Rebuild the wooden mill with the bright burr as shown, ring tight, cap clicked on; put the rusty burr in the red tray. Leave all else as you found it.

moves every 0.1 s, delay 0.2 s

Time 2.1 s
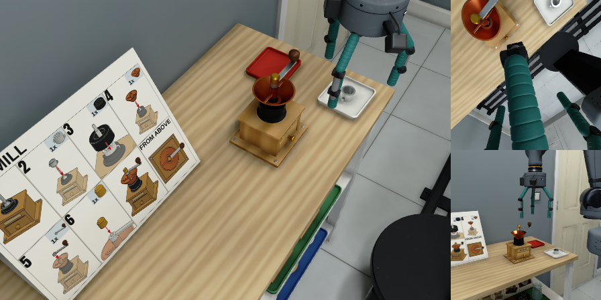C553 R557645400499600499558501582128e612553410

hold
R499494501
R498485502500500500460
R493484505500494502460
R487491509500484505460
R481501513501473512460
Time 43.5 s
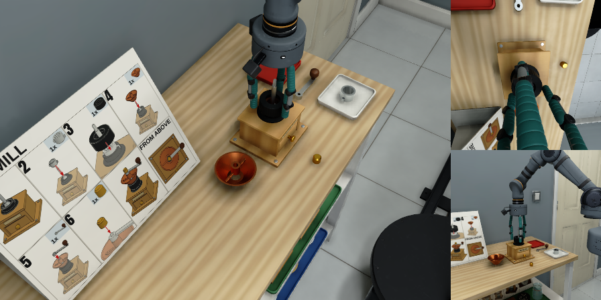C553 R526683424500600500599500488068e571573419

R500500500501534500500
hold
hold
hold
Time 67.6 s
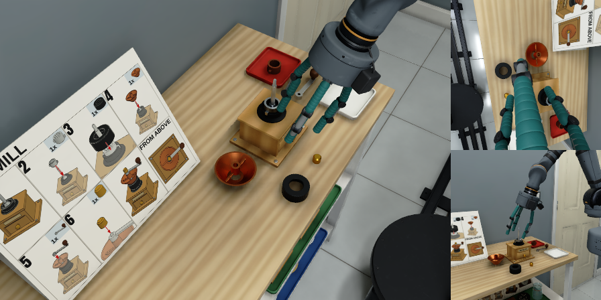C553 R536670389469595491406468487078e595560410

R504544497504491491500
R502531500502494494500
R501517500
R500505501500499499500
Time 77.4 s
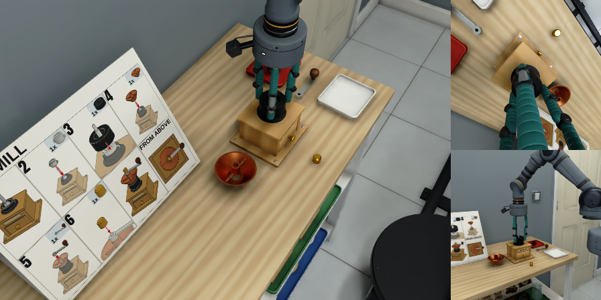C553 R526683424499600500562500421057e571572416

R500500500501532499500
R500500500501518499500
hold
hold
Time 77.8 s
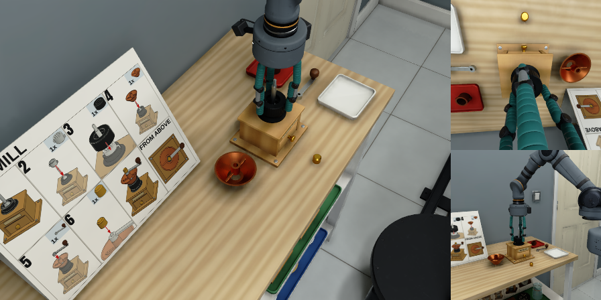C553 R525683424499600500507500400057e571573415

hold
R500501500500496499510
R500501500500489499500
R500500500500472499500
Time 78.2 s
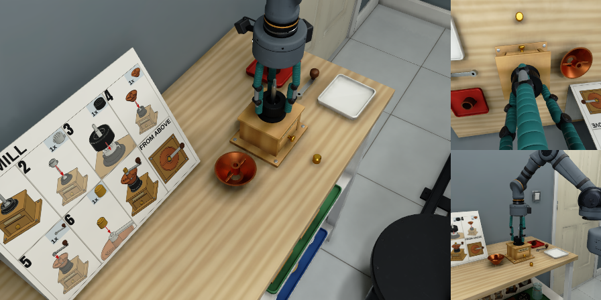C553 R525683424499600499506500400058e571573415

R500500500500454500500
R500500500500445500500
R501500500500445500500
R500500500500444500500
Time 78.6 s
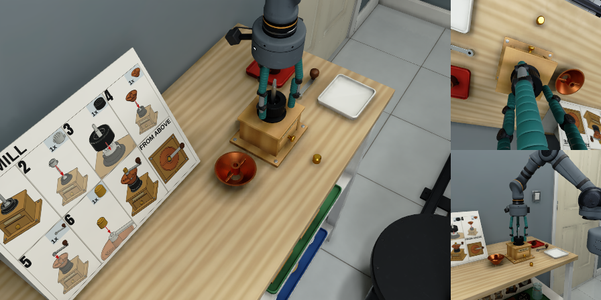C553 R525683424500600500561500421067e571573416

R500500500499444500500
R500500500499444500500
R500500500499445500500
R500500500499444500500
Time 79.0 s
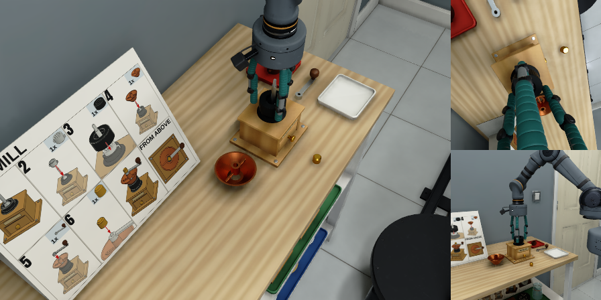C553 R525683424500600500600500493067e571573418

R500500500499444500500
R500500501500445500500
R500500500500444500500
R500500500499444500500
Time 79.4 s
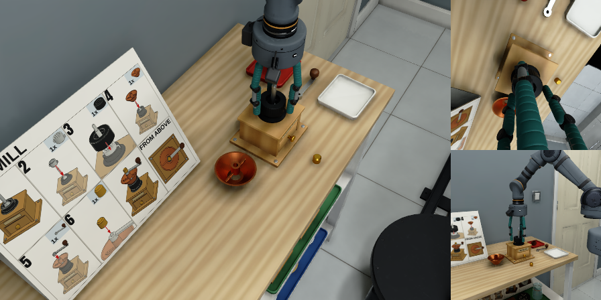C553 R525683424500600500572500570067e572573420

R500500500499444499500
R500500501500444499500
R500500500499445500500
R500500499499444500500
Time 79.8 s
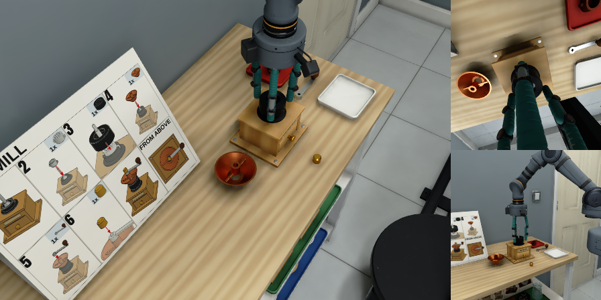C553 R526683424500600500496500600067e572574421

R500500500499444500500
R500500501500444500500
R500500500500444500500
R500500500499444500500
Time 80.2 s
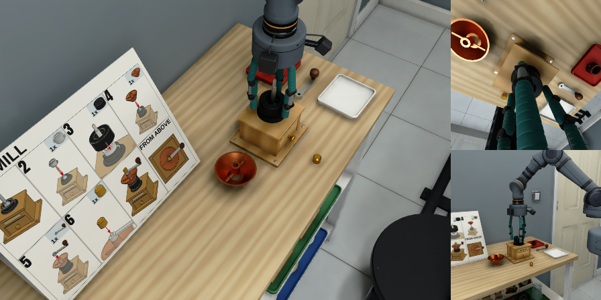C553 R526683424500600500423500563067e573574423

R500500500499448499481
R499500500500467500500
hold
R500500500500499500500
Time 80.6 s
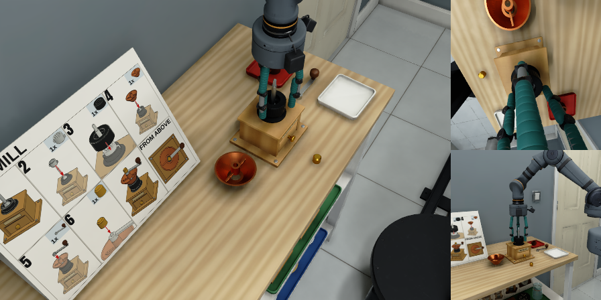C553 R525683424500600500400500499064e573575423

hold
hold
R500500500500504500500
R500500500500525500500
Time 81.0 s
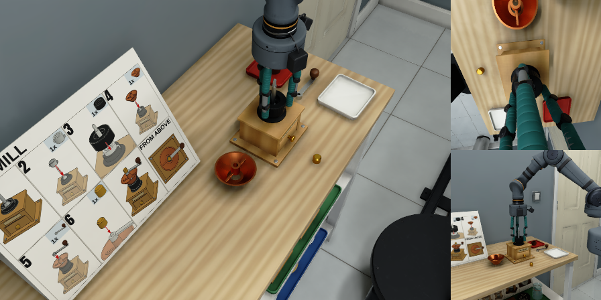C553 R525683424500600500400500497058e573575423

R500500500500547500500
R500500500500558500500
R500500500501559500500
R500500500501560500500
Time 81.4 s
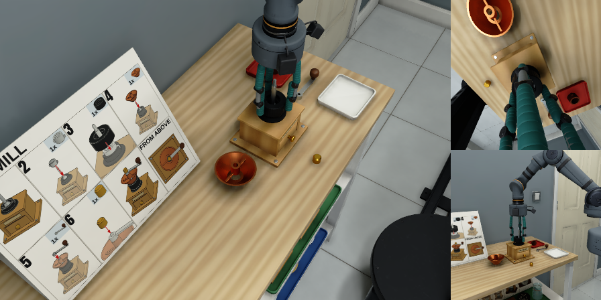C553 R525683424500600500415500553057e573575423

R500500500501560500500
R500500500501559500500
R500500500501559500500
R500500500501559500500
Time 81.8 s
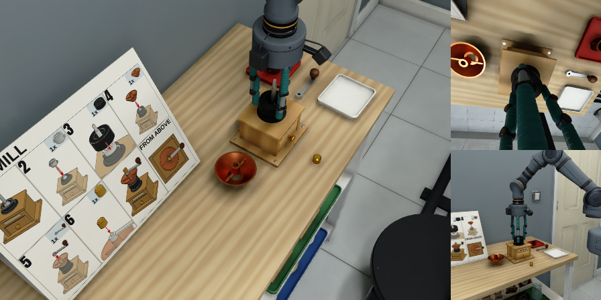C553 R525683424500600499488501599057e572574422

R500500500501559499500
R500500499501559499500
R500500499501559499500
R500500499501559499500
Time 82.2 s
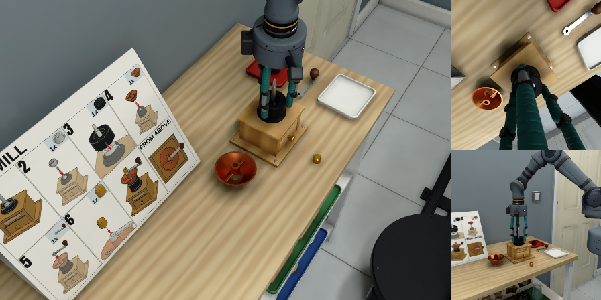C553 R526684424499600500570501572057e572573420

R500500499501559499500
R500500499501560500500
R500500499501559500500
R500500499501559499500
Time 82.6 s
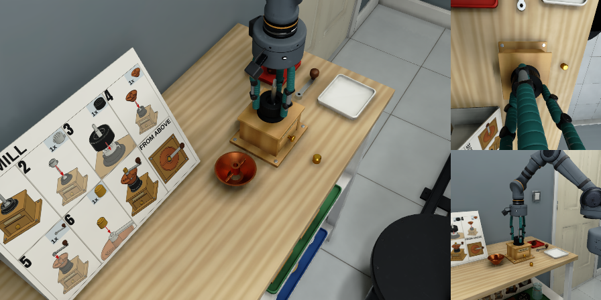C553 R526684424500600500600500490057e571573418

R500500499501560499500
R500500499501559499500
R500500499501559499500
R500500500501559499500
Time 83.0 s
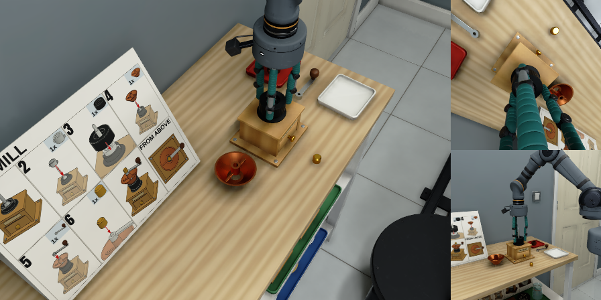C553 R526684424499600499555500417057e571573416

R500500500501556499500
R500500500501535499500
R500500500501513499500
hold
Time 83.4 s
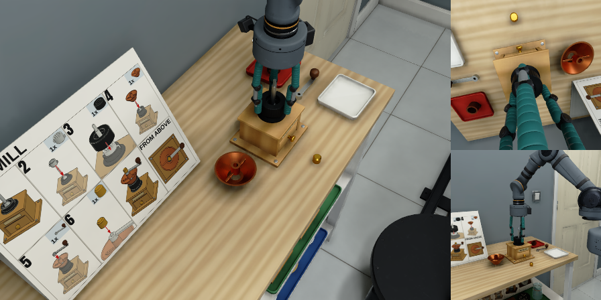C553 R525684424499600500485499401057e571573414

hold
R500500500500496499510
R500500500500489499500
R500500500501470499500
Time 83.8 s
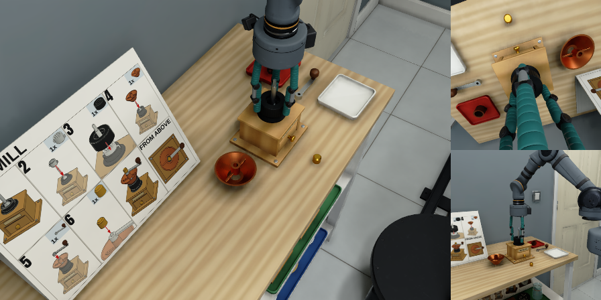C553 R525684424499600499485499401059e571573414

R500500500500451500500
R500500500500443500500
R500500500500442500500
R500500500499442500500
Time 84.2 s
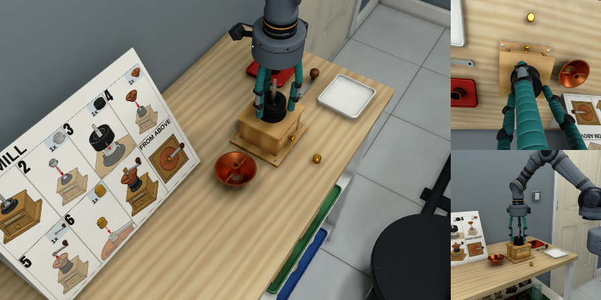C553 R525684424500600500546500411068e570573415

R500500500499441500500
R500500501499441500500
R500500500500442500500
R500500500500442500500
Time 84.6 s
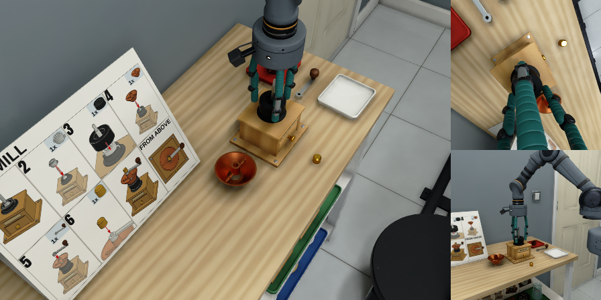C553 R525684424500600500598500479068e571573417

R500500500499441499500
R500500501499442499500
R500500501499443500500
R500500500499442500500
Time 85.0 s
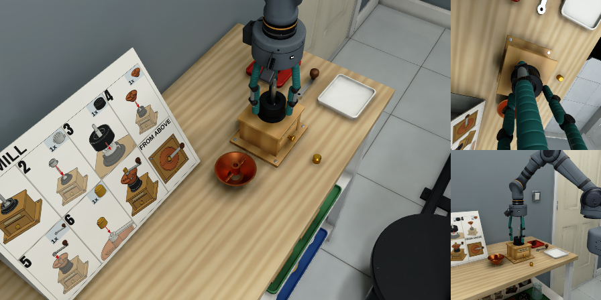C553 R525684424500600500579500561068e571573419

R500500500499442500500
R500500500499442500500
R500500500499441500500
R500500500500441500500
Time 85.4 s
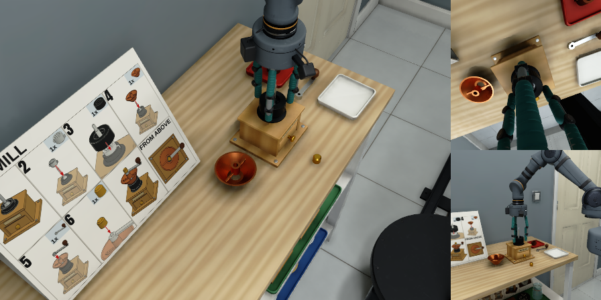C553 R525684424500600500503500600068e572574421

R500500500500442500500
R500500500499442499500
R500500500499442499500
R500500500499442500500
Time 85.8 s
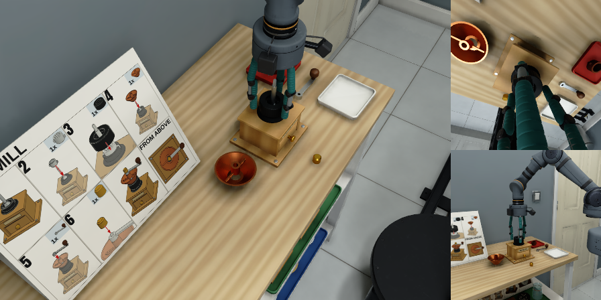C553 R525684424500600500425500566068e572575422

R500500500500445500481
R500500500500466500500
hold
hold
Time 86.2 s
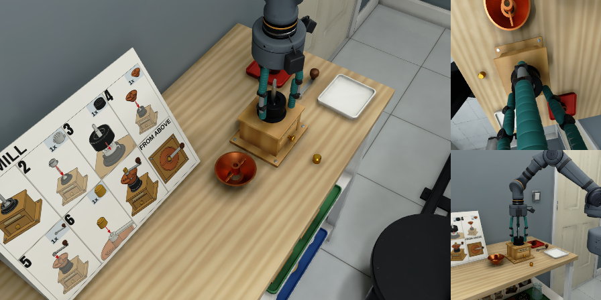C553 R526684424500600500400500499063e573575423

hold
hold
R499500500500504500500
R499500500500525500500
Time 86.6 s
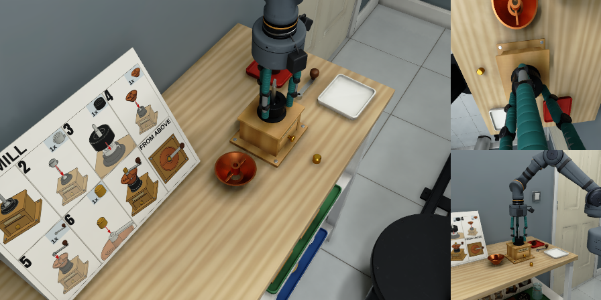C553 R526684424500600500400500498057e573575423

R499500500500547500500
R499500500501557500500
R499500500501560500500
R499500500501560500500
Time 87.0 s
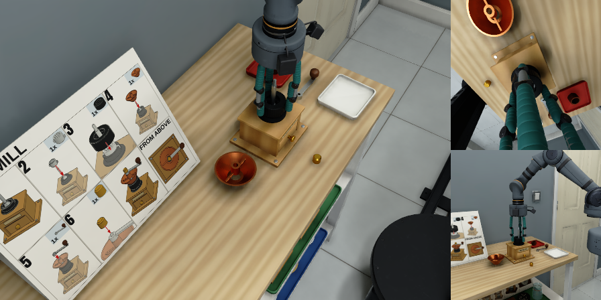C553 R526684424500600500415500553057e572575423

R499500500501559500500
R500500500501559500500
R500500500501560500500
R500500500501560499500
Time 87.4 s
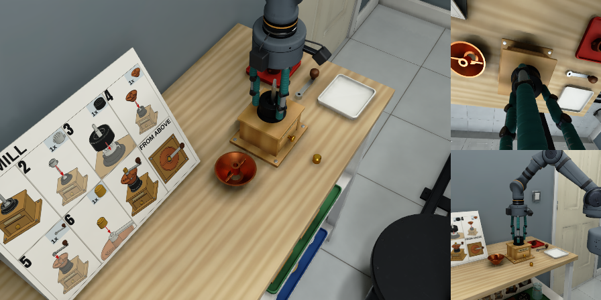C553 R526684424500600499488501599057e572574422

R500500500501559499500
R500500500501559499500
R500500500501559499500
R500500500501559499500
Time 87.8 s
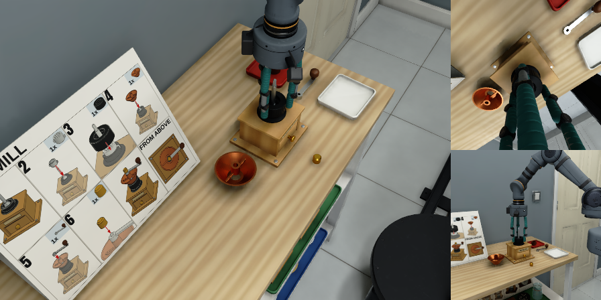C553 R525684424499600499570501571057e572573420

R500500500501560499500
R500500500501559498500
R500500500501560498500
R500500500501559499500
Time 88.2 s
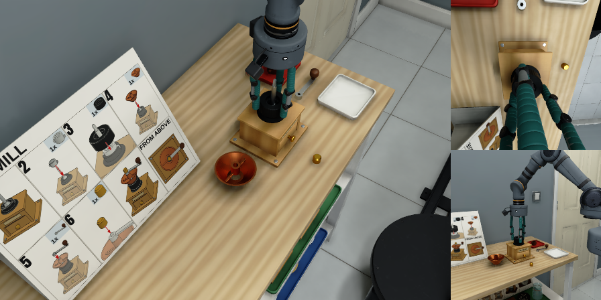C553 R525684424499600500600501490057e571573418

R500500499500559499500
R500500499500559499500
R500500499501560499500
R500500499501559499500
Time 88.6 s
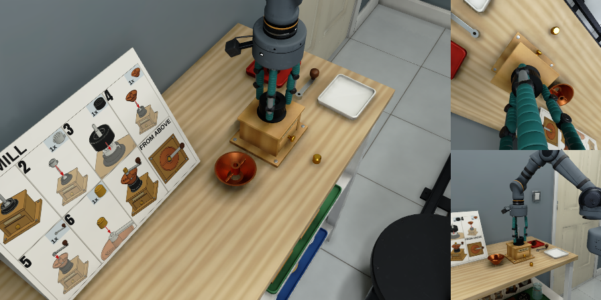C553 R525684424499600500555500416057e570573416

R500500499501555499500
R500500499501535499500
hold
hold
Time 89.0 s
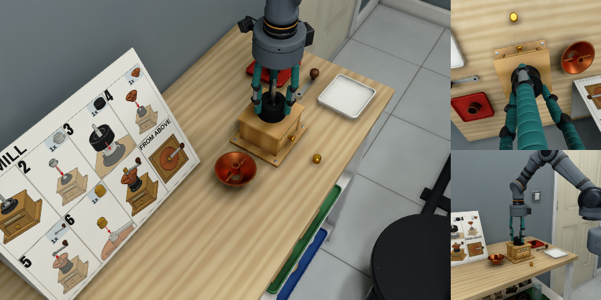C553 R525684424499600500484500401057e570573414

R500500499500500499500
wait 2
R500500499500496499510
R500500499500488500500
R500500499500470500500
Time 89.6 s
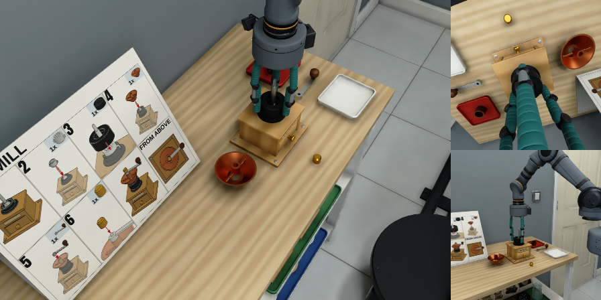C553 R525684424500600500484500401058e570573414

R500500501500452500500
R500501501500444499500
R500500501500443499500
R500500500499442500500
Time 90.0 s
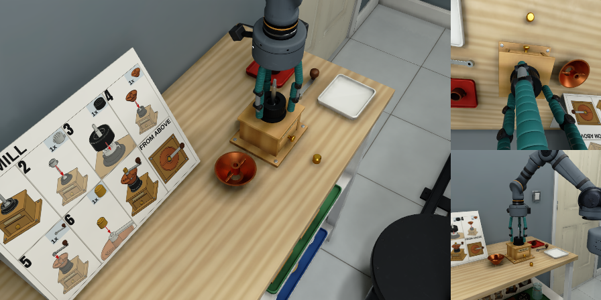C553 R525684424500600500545500411067e570573415

R500500500499442500500
R501500501499443500500
R500500500499443500500
R500500500499442500500
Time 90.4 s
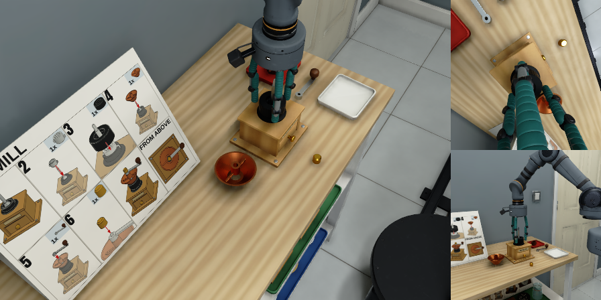C553 R525684424500600500597500477067e570573417

R500500500499442500500
R500500501499442500500
R500500500499442500500
R500500500499442500500
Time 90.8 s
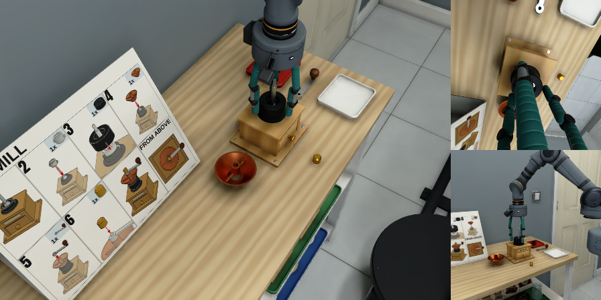C553 R526684424500600500581500559067e571573419

R500500500500443500500
R500500500500442500500
R500500500499442500500
R500500501499443499500
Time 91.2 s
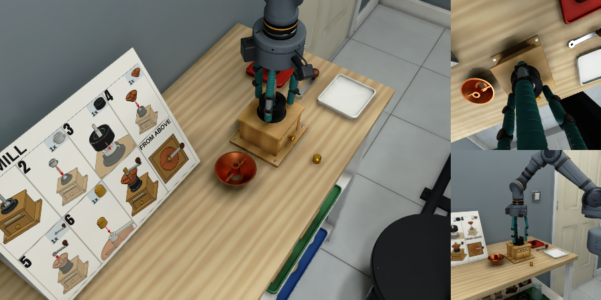C553 R525684424500600500506500600067e572574421

R500500501499442499500
R499500500499442500500
R500500499499442500500
R500500500500442500500
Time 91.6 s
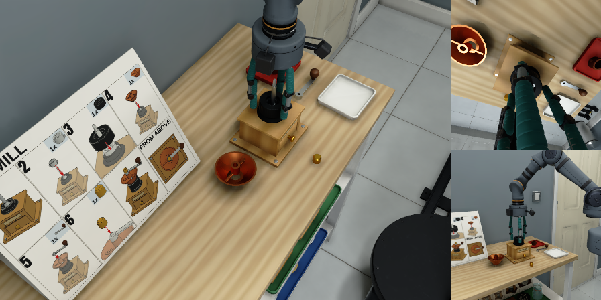C553 R525684424500600500428500570067e572575423

R500500500500442500500
R500500500499442500500
R500500500499442500500
R500500500500443500500
